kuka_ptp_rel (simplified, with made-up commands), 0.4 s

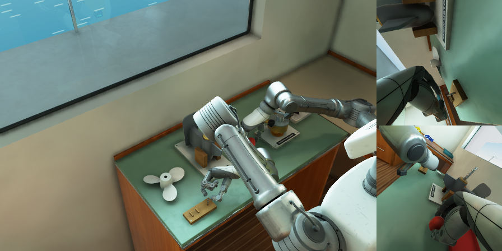R joints 52 51 -41 117 82 -72 -7, 591 -118 67, 0 0 -100, 27 96 0, 28, tips 15 29 134, 25 74 135, 7 73 135, -11 46 60. L joints 112 22 -125 128 88 -105 114, 481 201 58, -27 86 -43, -96 -30 0, 6, tips 17 -34 122, 18 -65 123, 7 -47 80, -11 -44 71. Torso joints 665. Camera -140 721 1123, 61 -43 -66, -59 -80 -2

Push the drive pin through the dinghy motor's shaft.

R: PTP_REL {A1 -0.03, A2 0.01, A3 0.01, A4 -0.04, A5 0.02, A6 0.02, A7 -0.06}
R: GRIP(13.5)
L: PTP_REL {A1 0.15, A2 -0.62, A3 -0.65, A4 -0.14, A5 0.07, A6 0.78, A7 0.30}
L: GRIP(5.8)
L: SET_thumb({thumb_x 0.4, thumb_y 0.0, thumb_z 1.1})
L: SET_index({index_x 0.2, index_y -1.2, index_z 0.3})
